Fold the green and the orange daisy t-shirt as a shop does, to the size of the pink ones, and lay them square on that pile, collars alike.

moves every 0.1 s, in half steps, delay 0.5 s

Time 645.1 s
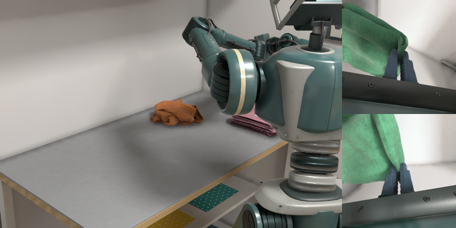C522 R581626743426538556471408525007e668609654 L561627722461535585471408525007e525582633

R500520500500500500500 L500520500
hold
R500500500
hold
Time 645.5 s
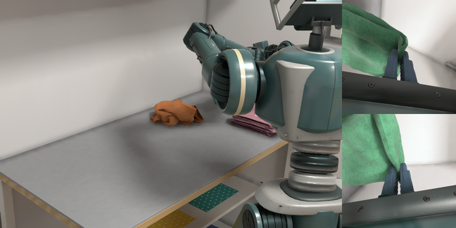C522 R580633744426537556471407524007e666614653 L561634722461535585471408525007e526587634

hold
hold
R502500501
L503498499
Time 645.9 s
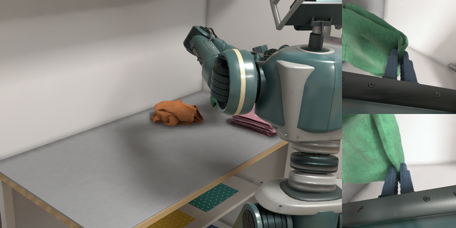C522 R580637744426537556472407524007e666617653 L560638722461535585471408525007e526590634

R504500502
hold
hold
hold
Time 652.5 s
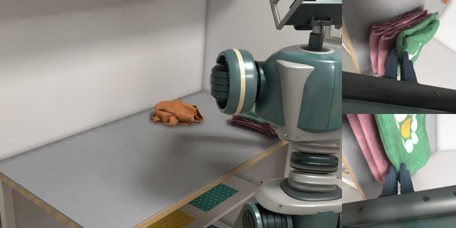C522 R626673702435559548455419538007e713617626 L607674680469556577454420540007e555612635

hold
L500500500500500500500
hold
R502500501498500499509 L500500500502500501510
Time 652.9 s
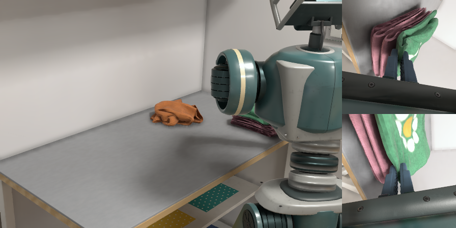C522 R628675702431552551460415534007e714619624 L608676681466549580460415535007e559616633

R499496502 L499496502500500500509
R498492504500500500512 L497492503500500500513
R495492502 L495490502
R495492502500500500510 L497490503500500500512
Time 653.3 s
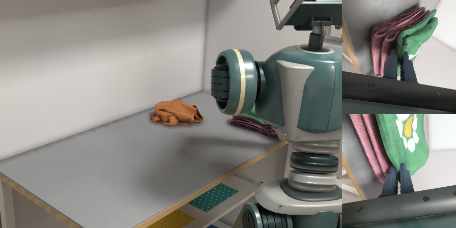C522 R628676702430550552462413532007e714621623 L608676681465547581461414533007e560617633

R494490504 L496490505
R497492503 L497492503
R504494495 L504494495
R514496487 L514496487
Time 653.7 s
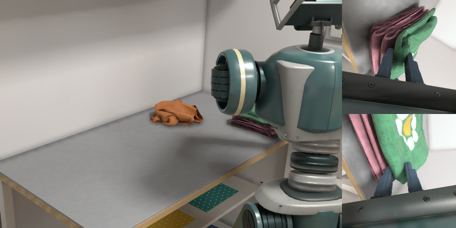C522 R628675703430550552462413532026e714621624 L608675681465547581462414533026e560617633

R524496480 L522498479
R527496477 L525496478
R525490478 L525490478
R521486481 L521486481
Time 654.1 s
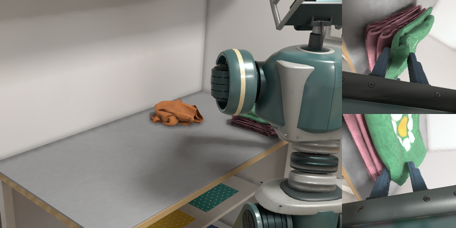C522 R627673703431550552462413532034e714620624 L607674682465547581461414533034e559615634

R512490488 L512490488
L504496495
hold
hold
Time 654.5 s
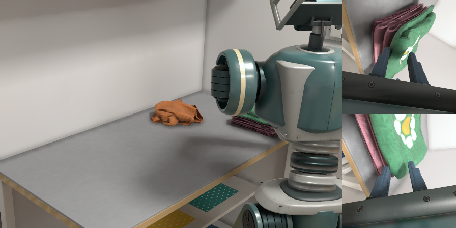C522 R632672699431550552462413532034e718618620 L612672677465547581461414533034e562616633

R501480498497500497505 L497480492497500497505
R502462494492500492510 L494462484494500493510
R501452492491500490500e506466501 L491454481491500492500
R503454493491500490506e507468499 L490454483491500492506
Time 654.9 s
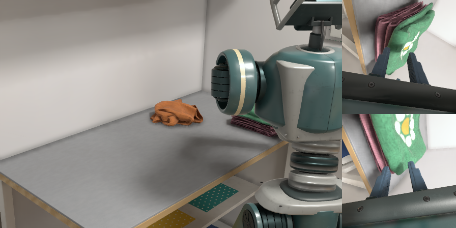C522 R634670697431550552462413532034e720617617 L614671675465547581461414533034e564616632

R502456494492500492500 L492454483491500490500
R501458494492500492506 L490458483493498491500e477474508
R494466493494496489500 L481470483492496492500
R485478494495492487505 L470482485491492492505
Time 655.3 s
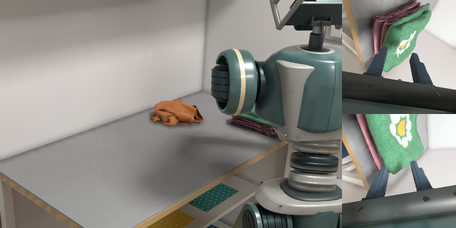C522 R634665696433554550459416535044e721614617 L613666673467550580459416535044e562614633

R478484495494490484500 L458488486489488491500e458486506
R475482493495488482505 L451490483490486489503e454470506
R474478491495486481500 L447486481488486488500e452456505
R472476490494486478506 L442484477486484487500
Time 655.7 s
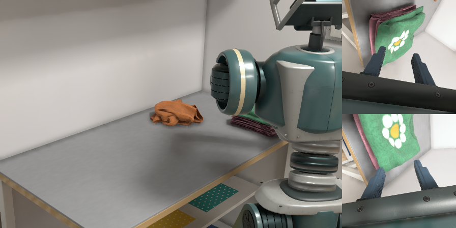C522 R634655695436561547453421540056e722608617 L611656669470557576453422540050e556608635

R469476491493486475500 L438482477484482487500
R467476490491484474505 L434484476482482486505e440428492
R467472490491484474500 L432484475483482484500e439400485
R468470488494484473506 L431478472483480484503e428436480
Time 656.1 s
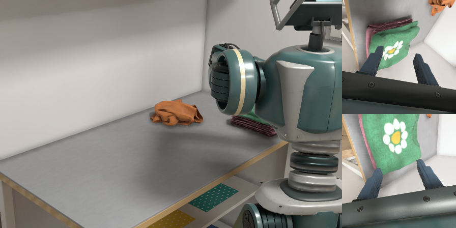C522 R630651693441571539441429538066e719607621 L601653665469566569443429542058e547604637

R466472488492482473500 L432480471483480484500e420480478
R465472489492482473505 L431480472483482484503e413494473
R467470490492482473500 L431480472483482484500e416498468
R470470489491484474506 L433480473483480484500
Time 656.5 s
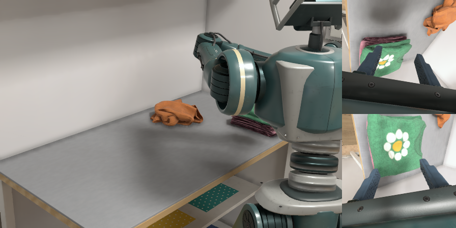C522 R623646691451583529425444534077e712603630 L588649661469576557431441542063e534595636

R470470489491484474500 L435480474482482486500
R471470492493484475505 L437480475482482486505
R471472492493484475500 L440480476484482487500
R474474491494486478506 L444482478484484487503
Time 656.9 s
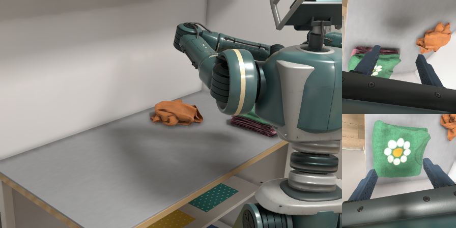C522 R616640688466592518411462526088e701597640 L573645654472586542419456538069e517587631

R475476492494488480500 L448484480486486487500
R479478493495488481505 L454486480488488488503
R481480494496488483500 L460486483489488491500
R485484495497490486500 L467488486492490492500
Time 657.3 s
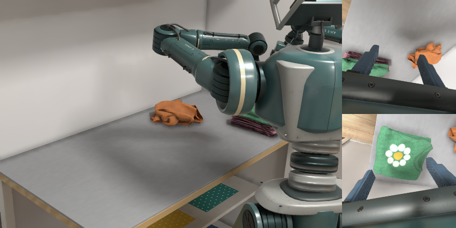C522 R610633686483598510403481517099e688590647 L559641649478594527410470531074e499587623

R492492499497496492500 L481492494495494496500
hold
R500500500500500500500 L500500500
R500500500
